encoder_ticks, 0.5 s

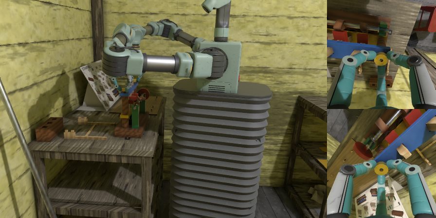R joints 114 23 -104 101 -100 98 -162, 471 -76 990, 1 0 -100, 90 44 0, 26, tips 0 -21 147, 17 10 147, -19 11 147. L joints 92 37 -72 115 -132 137 166, 429 157 991, 0 1 -100, -74 67 0, 25, tips 0 20 147, 18 -11 147, -18 -10 147. Torso joints 301. Base. Camera -33 1277 1253, 23 -93 -29, -97 -25 3
3343,2311,861,3202,912,3163,202,26,0,-21,147,17,10,147,-19,11,147,3091,2463,1234,3359,545,3604,3940,25,0,20,147,18,-11,147,-18,-10,147,301,0,0,2048

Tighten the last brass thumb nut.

3323,2314,888,3202,884,3194,460,8,0,-10,142,4,2,140,-4,2,140,3118,2470,1194,3360,591,3550,3713,8,0,10,142,4,-2,140,-4,-2,139,301,0,0,2048
